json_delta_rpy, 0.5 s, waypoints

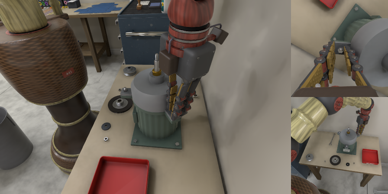R 776 -51 908, -7 5 -100, -90 43 8, 20. Camera 881 -316 1191, -45 60 -66, 83 55 -6

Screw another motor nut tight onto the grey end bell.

{"arm": {"position": {"x": -3.2, "y": 1.9, "z": -7.4}, "rotation": {"roll": 2.0, "pitch": -4.2, "yaw": 58.0}, "grip": 0.07}}
